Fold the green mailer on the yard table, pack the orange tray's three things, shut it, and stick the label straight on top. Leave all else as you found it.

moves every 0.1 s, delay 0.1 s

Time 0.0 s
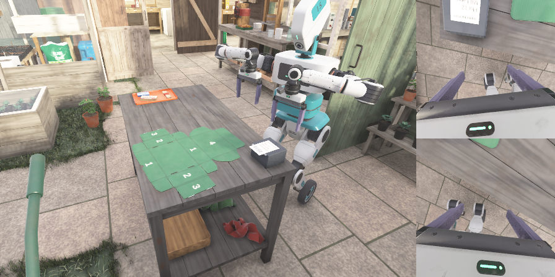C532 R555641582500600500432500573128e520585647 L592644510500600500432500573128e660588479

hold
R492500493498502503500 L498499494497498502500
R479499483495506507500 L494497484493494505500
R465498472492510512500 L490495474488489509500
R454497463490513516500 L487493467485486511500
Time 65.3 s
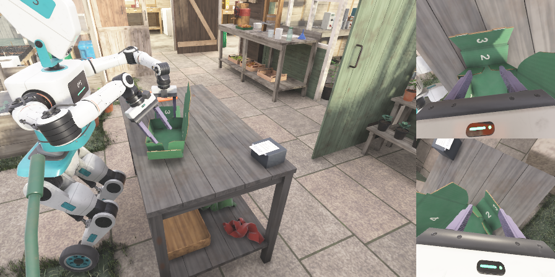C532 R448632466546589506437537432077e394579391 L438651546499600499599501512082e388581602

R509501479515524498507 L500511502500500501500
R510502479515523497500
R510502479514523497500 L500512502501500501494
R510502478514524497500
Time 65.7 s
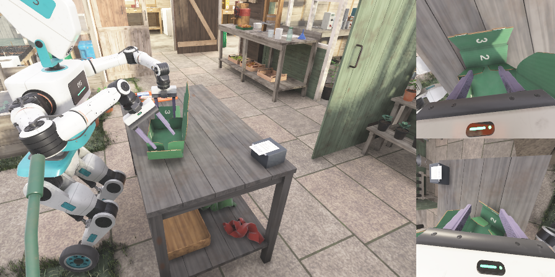C532 R451632456551585509420551469084e386584382 L438652546500600499599500512076e388581602

R509505479514522497500
R507520484509515498500 L501511501500500501500
R504531491504508499500
R502523497
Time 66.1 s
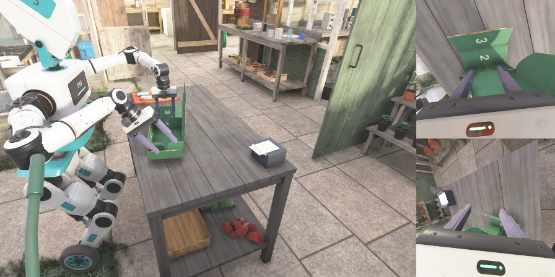C532 R454636447558581507418558505084e379588377 L439652546500600499599500512069e388581602

R501509499
R501502500500500500500
hold
R501503502
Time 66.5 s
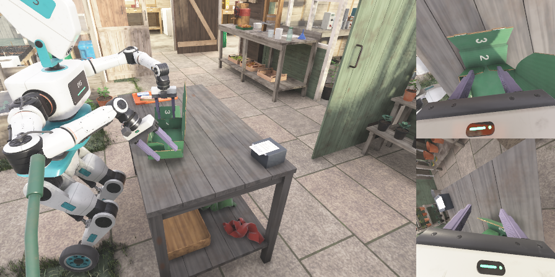C532 R454642446559581507419558508084e378590376 L439652546501600499599499512069e388581602

R500511510
R498519519500501501500e515501510
R497518527e521500515
R497510532500501500500
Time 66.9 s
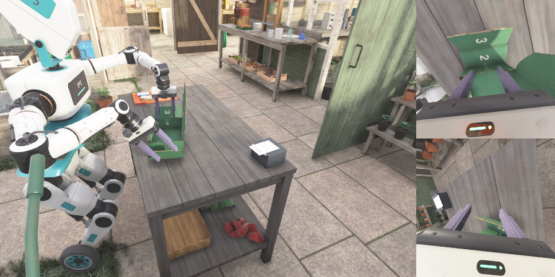C532 R454646450558581507419558508084e382591379 L439652546501600499599499512069e388581602

R497502529
R498495524 L500511502501500501496
R499489523 L500512502
R499484525 L500513502500501501500
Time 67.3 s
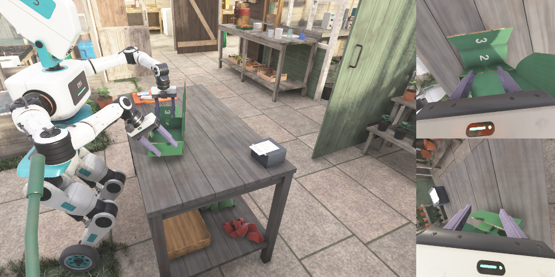C532 R452647462558581506419558509084e391590387 L439652546501600500599499512069e388581602

R498484529
R498488532
R498493530
R498498527e514494522
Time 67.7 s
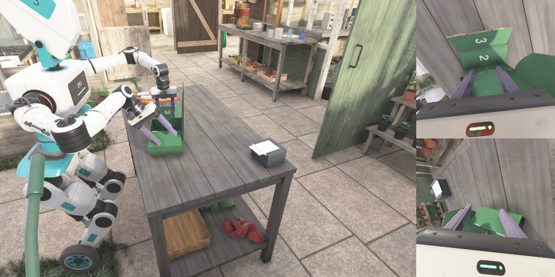C532 R451640474558581506419558509084e400587397 L439652546502600499599499511064e388581602

R499502526
R499504526
R498507526
R498510526
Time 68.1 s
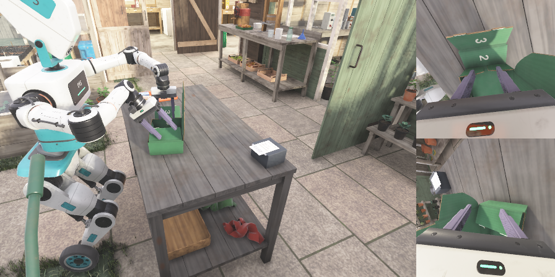C532 R450640487558581506419558509084e407586410 L439652546502600499599498511063e388581602

R498514522
R499517517
R500519510
R501519503
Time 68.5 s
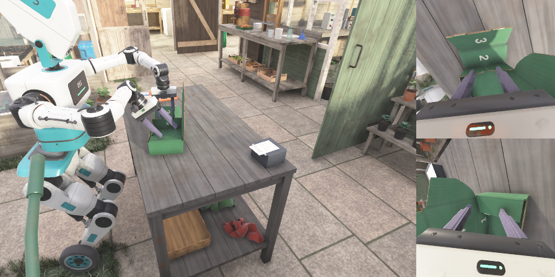C532 R449645495558581506419558509084e410588416 L439652546502600499599498511064e388581602

R501517498
R502515493501501500500
R503513489502503500500
R503511486503504501500
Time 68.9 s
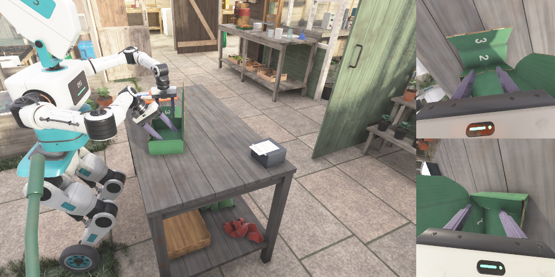C532 R449651495559581506419558510084e410592416 L439652546502600499599498511063e388581602

R503509485503504501500
R504507482503505501500
R505507481502505501500
R505508480500504500500
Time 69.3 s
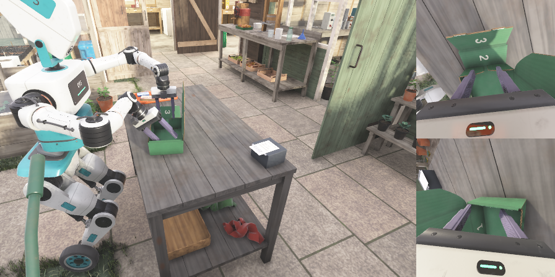C532 R450654490558581508419556518084e407594410 L439652546502600499599498511063e388581602

R503510485498500500500 L499512500
R502513489495497500500 L499512500
R502514491493495500500 L500511499
R502514491493495500500 L500512498
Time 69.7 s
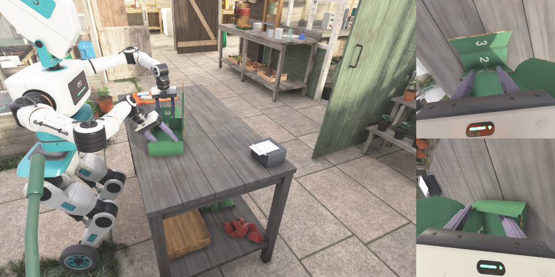C532 R450657486559580509420557518084e405596405 L439652546502600499599499511064e388581602

R502516490492494501500 L500511497
R501517490491493502500 L500511497
R500519490491491502500e499498499 L501512498
R499520490491490503500 L501511498
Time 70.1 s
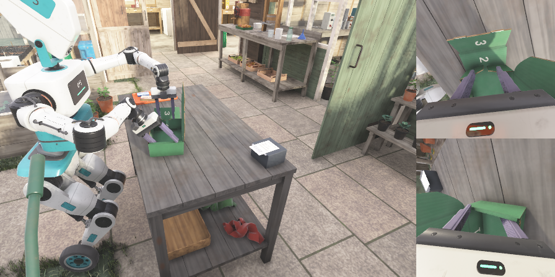C532 R451657485561579507421560509086e405595405 L439653545501600499599499511064e389581601

R499521488491490503500 L501511498
R498522488491489504500 L501511499
R498522488491491505500
R497522488493494505500 L502511501
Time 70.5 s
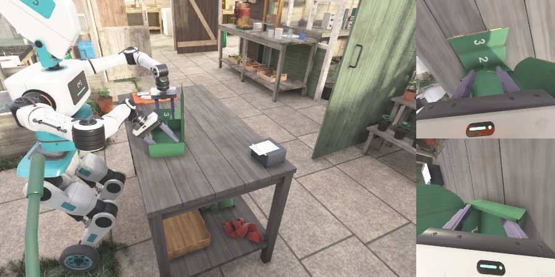C532 R451658484562578508422562498086e405594405 L439653544501600499599499511065e389581601

hold
hold
R499522494497498503500 L503510499
R500521499500500501508 L503510496
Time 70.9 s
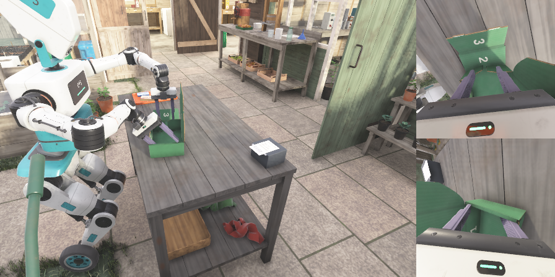C532 R451658484563578508423563496085e405594405 L439653543501600499599499511064e389581600

R501515497501501503500 L503509493
R500507494501501506500 L503509494
R501499494502503507500 L503507496
R501489498503504506500 L501503497
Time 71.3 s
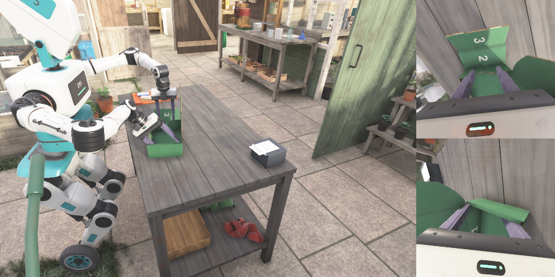C532 R451658484561579508421561499094e405595404 L439653541501600499599499511064e390581598

R501480505503503503500 L500498499
R500475509502502501494 L500492499
R498470506498497502500 L500483499
R496468502495491503500 L500478500
